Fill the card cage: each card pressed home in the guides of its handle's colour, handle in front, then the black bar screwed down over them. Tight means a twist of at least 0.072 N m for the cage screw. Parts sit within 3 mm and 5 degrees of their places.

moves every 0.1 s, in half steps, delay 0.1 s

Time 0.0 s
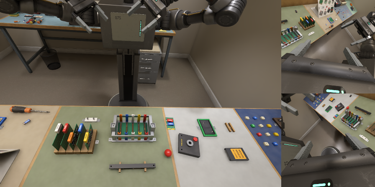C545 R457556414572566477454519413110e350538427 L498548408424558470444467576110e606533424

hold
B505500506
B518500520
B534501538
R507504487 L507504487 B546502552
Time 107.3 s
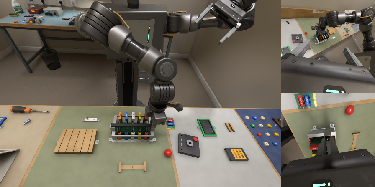C545 R524634333500600500528500404014e473538359 L568544381434558452427467560110e645545451

R498500500500374500500
R498498500500380500500e507484509
R500498500500422500500
hold
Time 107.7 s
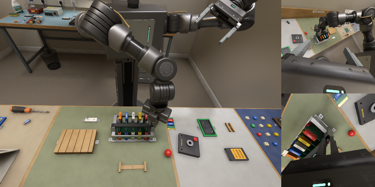C545 R524634332500600499592500460014e473536360 L568544381434558452427467560110e645545451

hold
R500500500500500500500
hold
hold
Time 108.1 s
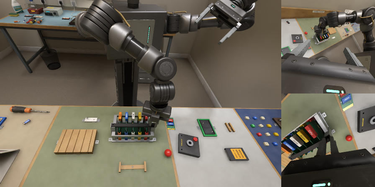C545 R525634332500600499596500473014e473536360 L568544381434558452427467560110e645545451

R500500500500524500486
R500500500500550500500
R498500500500584500500
R500500500500610500500
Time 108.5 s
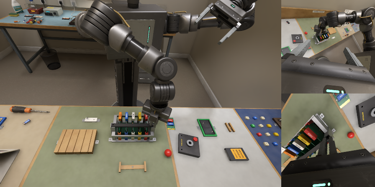C545 R525634333500600499588500452007e473537360 L568544381434558452427467560110e645545451

R500500500500624500500
R500500500500626498500
R500500500500628498500
R500500500500628498500
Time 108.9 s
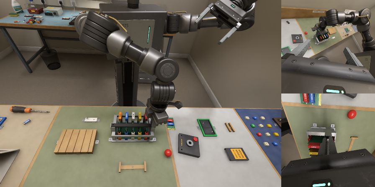C545 R525634333500600500521500402007e471543357 L568544381434558452427467560110e645545451

R500500500500628500500e498514496
R500500498500626500500e500502500
R500500498498626500500e500500500
R500500498498626500500e502500500
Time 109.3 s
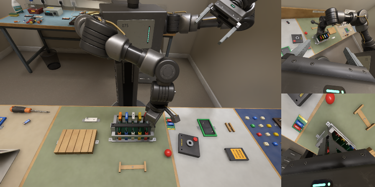C545 R525634333500600500437500423007e470546356 L568544382434558452427467560110e645545451

R500500498500628500500e500500500
R500500498500626500500e502496502
R500500498498628500500e500494502
R500500498498626500500e500500500
